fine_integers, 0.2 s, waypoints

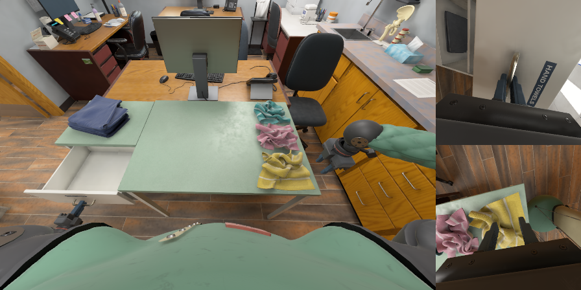R 412 -440 960, 0 1 -100, -100 2 0, 44. L 331 757 659, 98 -2 -21, 21 0 98, 10. Base. Head 0 54. Camera 128 1 1511, 58 0 -81, 0 -100 0
41242,-43980,96033,-21933,22449,68,4365,33132,75669,65867,13692,13448,10910,974,0,0,0,-16,9486

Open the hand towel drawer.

41227,-43971,96045,-21933,22445,62,4365,33035,75711,65890,13695,13457,10909,3674,11,0,5,-18,9485
